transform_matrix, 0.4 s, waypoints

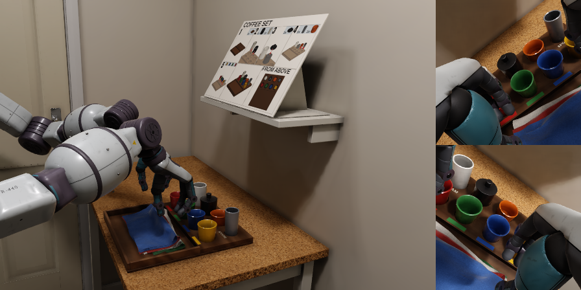R 626 -395 120, -10 1 -99, 99 -7 -11, 33, tips 21 31 153, 30 85 154, 6 85 154. L 654 -215 124, -10 1 -99, -97 23 10, 34, tips 21 -31 153, 30 -85 154, 6 -85 154. Base. Camera 190 -1264 570, 55 80 -26, 83 -56 4
right matrix: 0.067 0.992 -0.105 0.626 0.998 -0.066 0.013 -0.395 0.006 -0.106 -0.994 0.120; gripper: 0.033; thumb: 0.021 0.031 0.153; index: 0.030 0.085 0.154; middle: 0.006 0.085 0.154
left matrix: -0.234 -0.967 -0.100 0.654 -0.972 0.234 0.013 -0.215 0.011 0.101 -0.995 0.124; gripper: 0.034; thumb: 0.021 -0.031 0.153; index: 0.030 -0.085 0.154; middle: 0.006 -0.085 0.154
base: 0.000 0.000 0.000

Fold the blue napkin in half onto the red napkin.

right matrix: 0.066 0.992 -0.105 0.615 0.998 -0.065 0.014 -0.399 0.007 -0.106 -0.994 0.158; gripper: 0.054; thumb: 0.021 0.019 0.153; index: 0.030 0.096 0.154; middle: 0.006 0.097 0.154
left matrix: -0.234 -0.967 -0.100 0.644 -0.972 0.234 0.013 -0.209 0.011 0.100 -0.995 0.161; gripper: 0.055; thumb: 0.021 -0.018 0.153; index: 0.030 -0.097 0.154; middle: 0.005 -0.097 0.154
